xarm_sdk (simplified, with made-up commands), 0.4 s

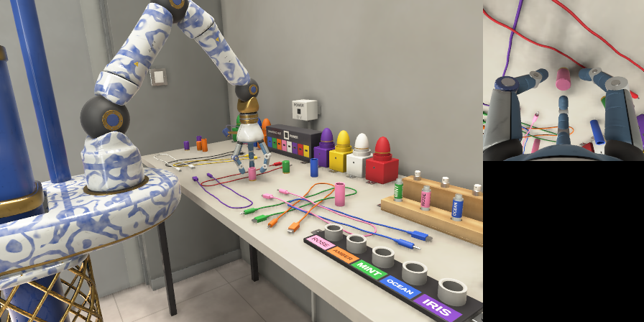R 488 37 43, 0 -1 -100, 100 -1 0, 56, tips 0 -36 146, 31 18 147, -31 18 146. Base. Camera -71 -895 360, 47 84 -26, 86 -50 -7
arm.set_servo_cartesian([487.7, 37.2, 42.7, -179.9, 0.4, 89.6])
arm.set_gripper_position(333)
arm.move_thumb(0.0, -35.6, 146.4)
arm.move_index(31.1, 17.9, 146.9)
arm.move_middle(-31.1, 17.9, 146.5)
base.move(0.0, 0.0, 0.0)

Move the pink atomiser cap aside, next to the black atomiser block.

arm.set_servo_cartesian([487.8, 36.7, 31.3, -180.0, 0.4, 89.6])
arm.move_index(31.7, 18.2, 147.1)
arm.move_middle(-31.7, 18.2, 146.7)
base.move(0.0, -0.1, 0.0)
